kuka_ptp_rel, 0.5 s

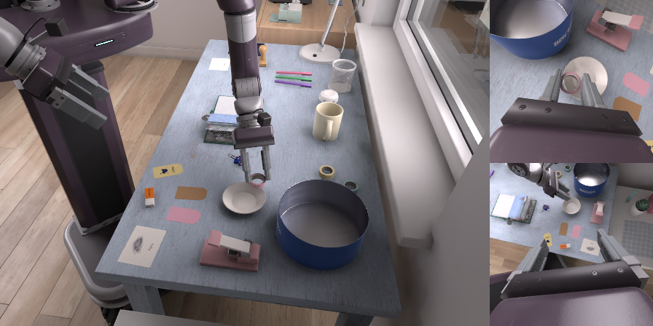R joints -6 17 17 137 115 38 5, 374 -32 315, 33 60 -73, 91 -40 8, 94. L joints 22 53 49 71 -53 -37 -173, 508 255 70, 59 -28 -75, -44 -90 -1, 38. Torso joints 805. Camera 1008 -173 706, -59 45 -67, 60 80 1

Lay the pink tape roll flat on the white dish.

R: PTP_REL {A1 0.07, A2 0.11, A3 -0.27, A4 0.18, A5 -0.04, A6 0.03, A7 -0.02}
L: PTP_REL {A1 -1.82, A2 -2.89, A3 5.32, A4 -2.89, A5 -1.76, A6 0.32, A7 0.22}
L: GRIP(34.4)
